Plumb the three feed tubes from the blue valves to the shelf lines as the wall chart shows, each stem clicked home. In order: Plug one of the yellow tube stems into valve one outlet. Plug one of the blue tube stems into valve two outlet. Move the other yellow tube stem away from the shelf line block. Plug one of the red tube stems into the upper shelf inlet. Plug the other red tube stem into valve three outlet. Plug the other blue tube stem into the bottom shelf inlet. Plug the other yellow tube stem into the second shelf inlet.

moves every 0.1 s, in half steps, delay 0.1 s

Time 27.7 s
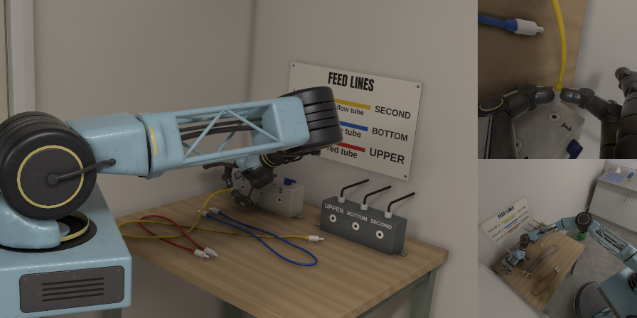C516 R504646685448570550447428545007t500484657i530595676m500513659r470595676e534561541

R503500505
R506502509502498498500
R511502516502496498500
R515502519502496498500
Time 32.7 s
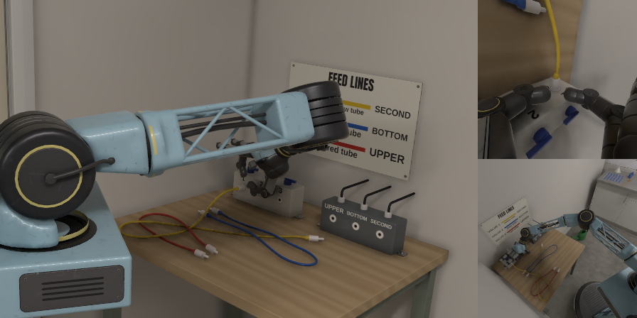C516 R515638684451570552447428546018t500479657i530620661m500519660r470620661e536558538

R484492489506486487500
R469486480512474478500
R458482472516462468500
R451480467517450461500
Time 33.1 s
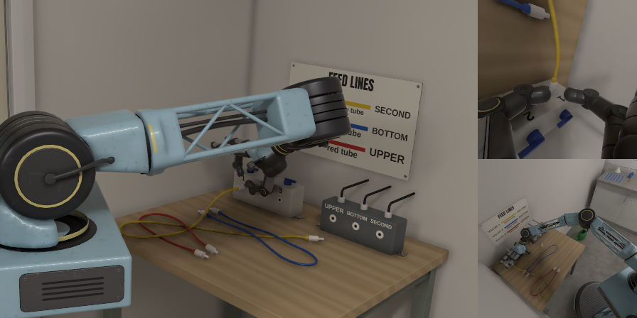C516 R512636682452571551438431537018t500479657i530624658m500519660r470624658e536555536

R447478466517444454500
R449480468511440453500
R452482471507438452500
R462484477499438453500
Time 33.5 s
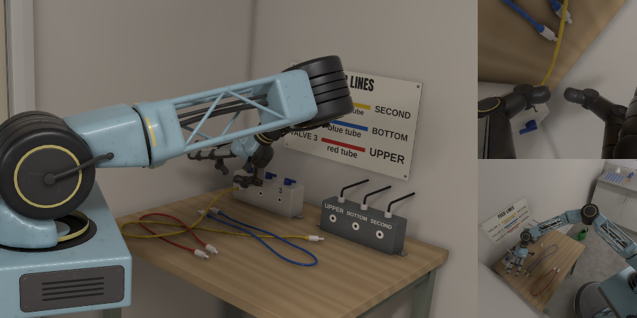C516 R502633675457580542412452502018t500479657i530623658m500520660r470623658e535545535

R467486482493438452500
R468486486486438455500
R472490489481438458500e436466570
R479492492479444461500e436478572
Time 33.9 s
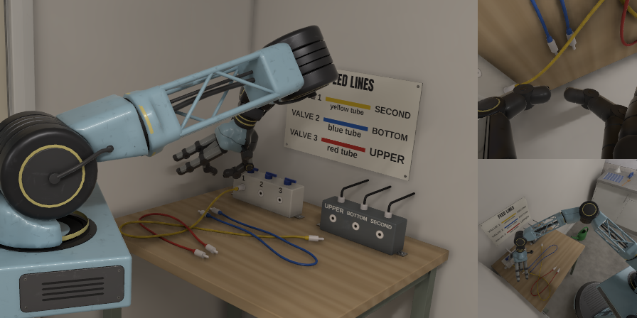C516 R495630671471593524409482462018t500479657i530623658m500520660r470623658e527534544

R483494495478452465500
R486494497482466474500
R492496499487478483500
R498498498492490490500
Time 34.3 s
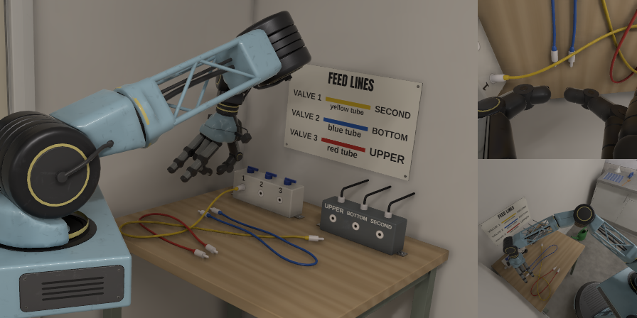C516 R492629669488599504425494434018t500479657i530623658m500520660r470623658e515530556

hold
hold
R500500500500500500500
hold
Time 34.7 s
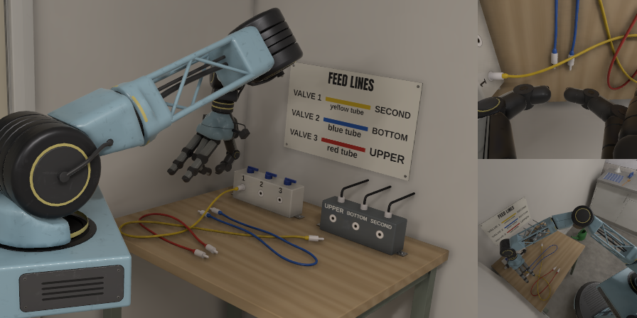C516 R491629669493600500428495431018t500479657i530623658m500520660r470623658e513529558

hold
hold
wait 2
R500502500
hold
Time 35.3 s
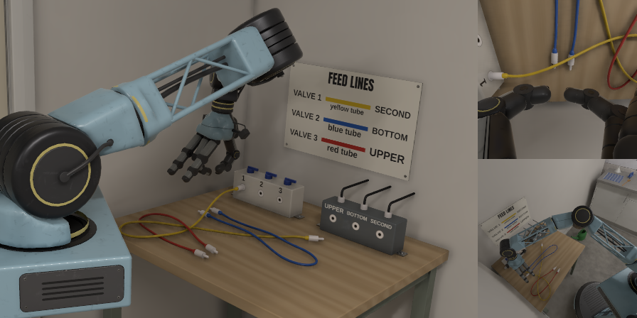C516 R491629669492600500428495431018t500479657i530623658m500520660r470623658e513530558

hold
hold
R500498498
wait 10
R500498500498500500500
hold
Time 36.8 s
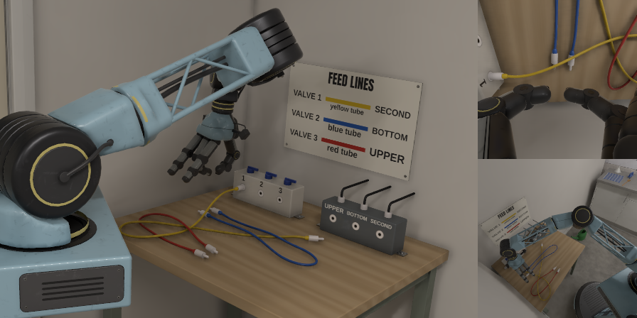C516 R492629669492600500428495431018t500479657i530623658m500520660r470623658e513530558

R500500500
hold
hold
hold
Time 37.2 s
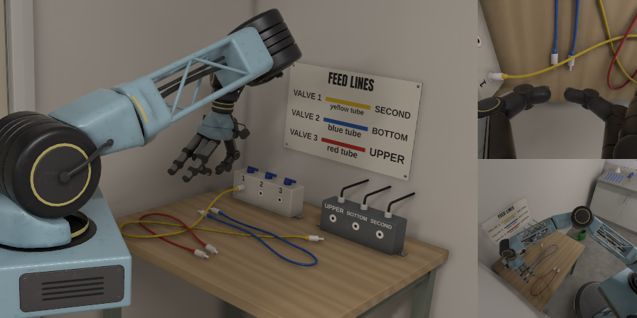C516 R492629669493600500428494431018t500479657i530623658m500520660r470623658e512530559

R508514489
R520530479498498500500
R532550467496498497500
R539560463497498495500
R538568460497498495500e528528483
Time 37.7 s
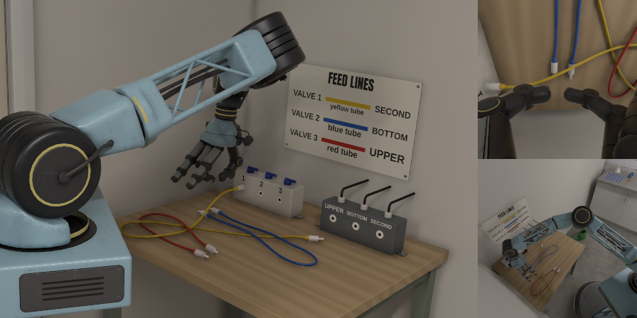C516 R495634666493600498428494430018t500479657i530623658m500520660r470623658e514531557

R533568465e525530486
R515564483498498498500e512532500
R500554500
R483536515
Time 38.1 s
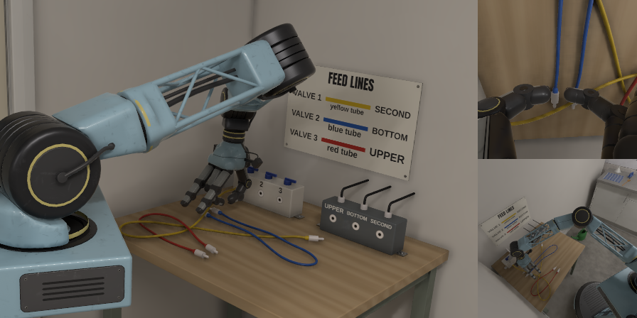C516 R501648659496600496429494430018t500479657i530623658m500520660r470623658e519537555

R477520524500500500500
R475508526495500505500
R480510521490500510500
R491512515488500512500
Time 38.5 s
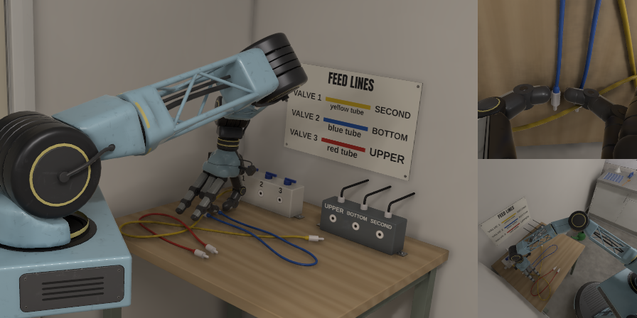C516 R497653663495600495430493429018t500479657i530623658m500520660r470623658e515542560

R501510508490500510500
R508506510493500507500
R514504513498500502500
R517504517503500496500
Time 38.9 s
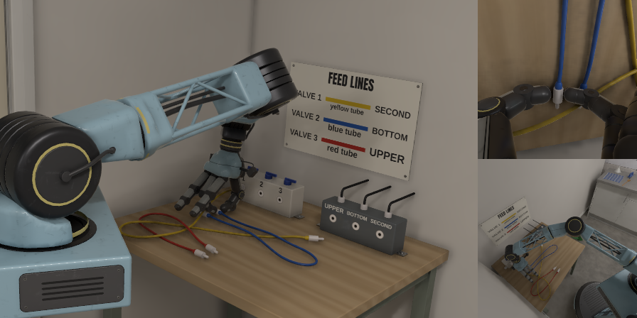C516 R497655665487598488430482430018t500479657i530623658m500520660r470623658e513550565

R517504515507500493500t500499501
R509506508512500488500
R500508500515500486500
Rt500497502
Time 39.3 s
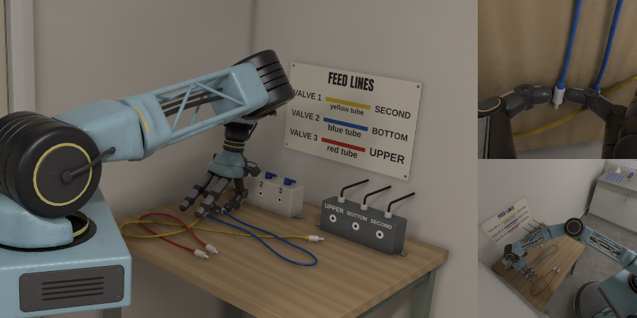C516 R500656669492599492430488430017t500480657i530623658m500520660r470623658e512549566

R498504498505500497500
hold
Rt500497502i500502498
hold
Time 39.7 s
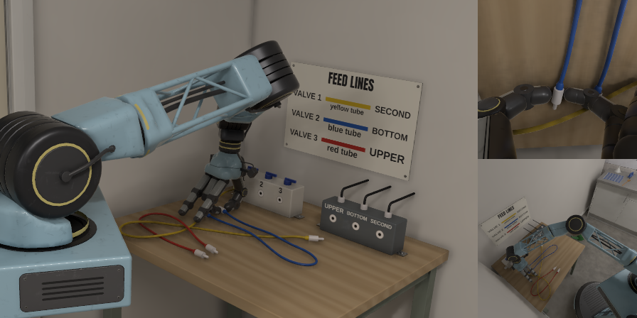C516 R500656668496600497430495429017t500479657i530623658m500520660r470623658e513545564

Rt500502501m500497500
Rt500504501m500495500
Ri500501498
Rt500504501m500495500
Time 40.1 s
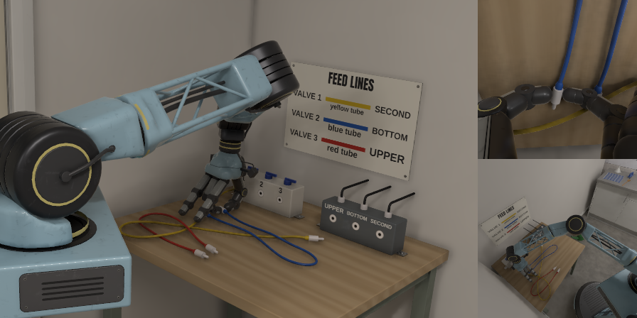C516 R500656668496600497430495429012t500481657i530623658m500517660r470623658e513545564

Rt500502499i500501499m500494497r500501499
Rt500509495i500499500m500483491r500498502
Rt500515491i500496503m500474483r500494505
Rt500517489i500493506m500472481r500491507
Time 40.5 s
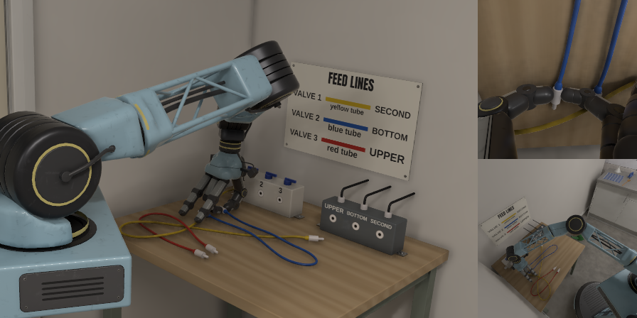C516 R500656668496600496430495429008t500483657i530620661m500514659r470622660e513545564

R500502498t500517490i500493505r500491507
R503496496i500494504m500473482r500494504
R508490491t500517490i500495503r500497502
R515482483t500518490i500493505
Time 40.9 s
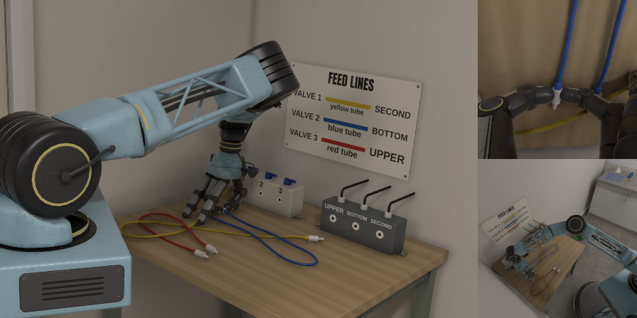C516 R500656668496600496430494429007t500483657i530611668m500513659r470609670e513545564

R523474476i500492505
R525464474t500518489i500495503r500502499e522476469
R520462479i500499500
R512466488i500499500
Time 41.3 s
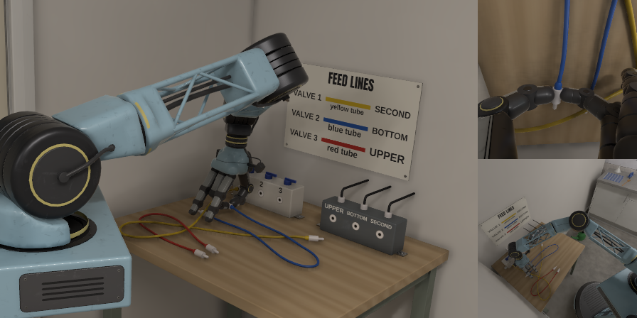C516 R504650664496600497430495429007t500484657i530603673m500513659r470607671e516541559

R505476495i500497501
R500488498i500496502
Ri500495502
hold
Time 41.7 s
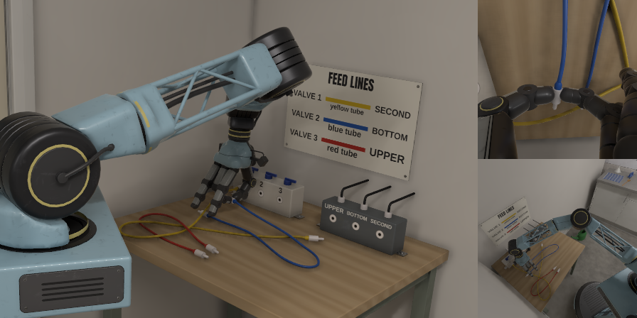C516 R505646662496600497430495429007t500484657i530600674m500513659r470608670e518538557

Ri500496502
R500500500498502500500
R502500500498510502500
R504500503495520505500
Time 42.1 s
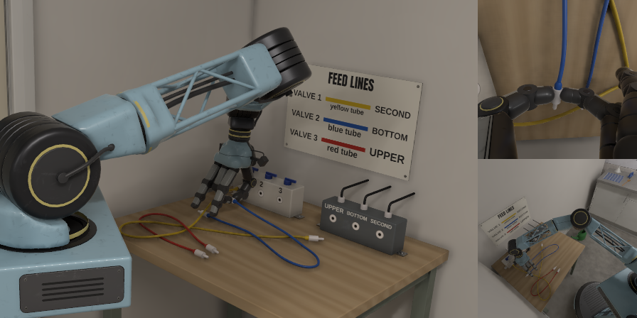C516 R505646663496600496429494430006t500484657i530596676m500513659r470608670e517538557

R508498503492536509500
R507498505491550515500
R509496508490562521500e510532500
R513496506491570525500
